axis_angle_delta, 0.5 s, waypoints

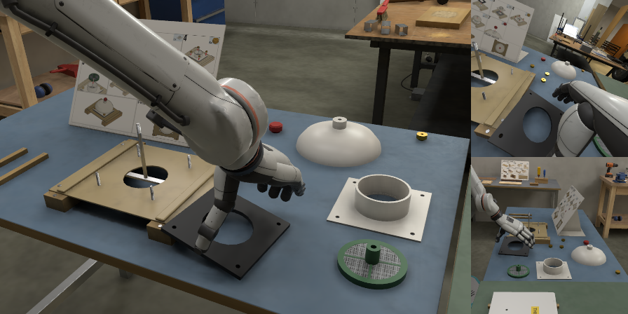R 689 52 54, -11 21 -97, 88 47 0, 136, tips 21 -30 166, 30 164 167, 6 165 168, -18 166 162, -40 163 134. Base. Camera 388 -550 526, 40 79 -47, 88 -47 -4

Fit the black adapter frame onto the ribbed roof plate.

position: 0.1 -0.2 -2.0; rotation: -0.54 -0.79 0.30 0.3; thumb: 0.0 -0.3 -0.1; index: 0.0 0.2 -0.1; middle: 0.0 0.2 -0.1; ring: 0.0 0.0 0.0; little: 0.0 0.1 0.0
